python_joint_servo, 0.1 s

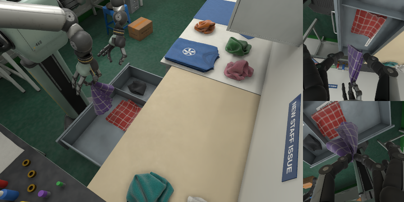R joints 133 12 -126 104 -61 45 -73, 463 -77 1022, -18 -7 -98, -37 -92 13, 0, tips 0 -11 144, 23 78 145, 0 7 145, -23 77 145. L joints 118 66 -119 131 -49 18 -13, 420 154 964, 3 -54 -84, 99 11 -3, 45, tips 0 32 145, 23 -102 130, 0 -30 146, -23 -103 129. Torso joints 691. Base. Camera 1000 -386 1592, -32 49 -81, 87 49 -4
right.servo_j([2.320, 0.214, -2.196, 1.811, -1.071, 0.782, -1.267])
right.gripper.move(0.000)
right.move_thumb(0.000, -0.011, 0.144)
right.move_index(0.023, 0.078, 0.145)
right.move_middle(0.000, 0.007, 0.145)
right.move_ring(-0.023, 0.077, 0.145)
left.servo_j([2.059, 1.147, -2.075, 2.288, -0.855, 0.309, -0.230])
left.gripper.move(0.045)
left.move_thumb(0.000, 0.032, 0.145)
left.move_index(0.023, -0.102, 0.130)
left.move_middle(0.000, -0.030, 0.146)
left.move_ring(-0.023, -0.103, 0.129)
torso.move(0.691)
base.move(0.000, 0.000, 0.000)

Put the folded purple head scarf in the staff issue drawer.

right.servo_j([2.363, 0.166, -2.232, 1.797, -1.046, 0.805, -1.388])
right.move_thumb(0.000, -0.003, 0.140)
right.move_middle(0.000, -0.006, 0.139)
left.servo_j([2.023, 1.209, -2.082, 2.290, -0.789, 0.302, -0.267])
left.gripper.move(0.044)
left.move_index(0.023, -0.103, 0.129)
left.move_ring(-0.023, -0.102, 0.129)
